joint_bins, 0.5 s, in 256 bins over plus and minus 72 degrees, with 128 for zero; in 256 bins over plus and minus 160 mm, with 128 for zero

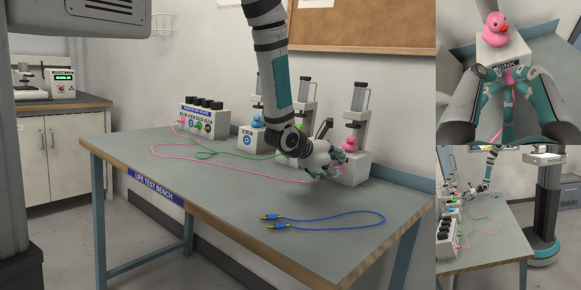R joints 19 86 76 2 -47 153, 762 -245 66, 85 -31 -42, -51 -29 -81, 32, tips 0 -23 146, 21 -7 146, 14 19 146, -15 20 146, -21 -7 146. Torso joints 895. Base. Camera -188 -505 358, 78 57 -27, 60 -80 7

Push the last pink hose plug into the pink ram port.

128 127 131 128 126 128 50 128 128 128 128 128 128 128 128 128 129 127 128 128 128 128 128 128 128 128
